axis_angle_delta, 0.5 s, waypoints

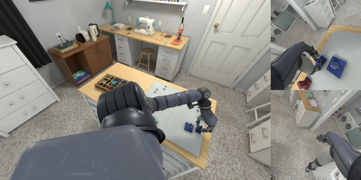R 496 -114 1292, 0 0 -100, 100 0 0, 96, tips 15 -12 123, 21 106 124, 4 106 125, -13 107 122, -28 104 102. L 516 291 909, 0 0 -100, -29 96 0, 24, tips 15 -27 124, 24 -65 125, 7 -66 125, -10 -40 66, -21 -39 60. Base. Head 79 46. Camera 66 79 1541, 13 68 -72, 98 -19 0

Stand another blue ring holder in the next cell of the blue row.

right position: 0.0 0.0 0.0; thumb: 0.0 0.0 0.0
left position: 0.0 0.0 0.0; rotation: -0.28 -0.85 0.44 0.4; gripper: 1.3; thumb: 0.0 -0.6 0.0; index: 0.0 0.6 0.0; middle: 0.0 0.6 0.0; ring: 0.0 0.0 0.1; little: 0.0 -0.1 0.0
base: 0.0 0.0 0.0
head: -0.1 0.0
